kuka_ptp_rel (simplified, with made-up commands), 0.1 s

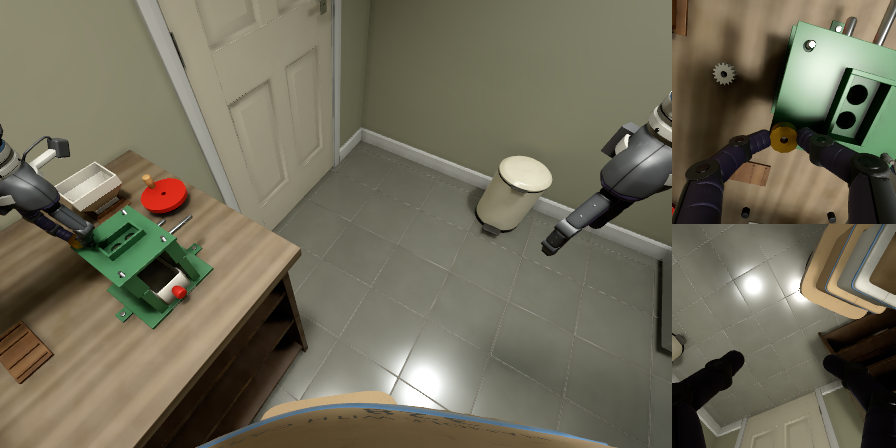R joints 149 53 -126 136 -76 31 56, 270 -335 256, 0 0 -100, -35 94 0, 69, tips 0 -43 146, 0 42 147. L joints 121 40 -133 93 -67 21 -154, 417 371 160, 0 0 -100, -39 -92 0, 19, tips 0 18 145, 0 -17 146. Torso joints 590. Base. Camera 90 -9 571, 59 -7 -80, -13 -99 0

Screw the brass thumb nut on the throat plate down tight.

R: GRIP(68.5)
L: PTP_REL {A1 0.04, A2 -0.11, A3 -0.14, A4 -0.03, A5 0.10, A6 0.06, A7 -1.25}
L: GRIP(3.6)
L: SET_index({index_x 0.0, index_y -0.9, index_z 0.5})
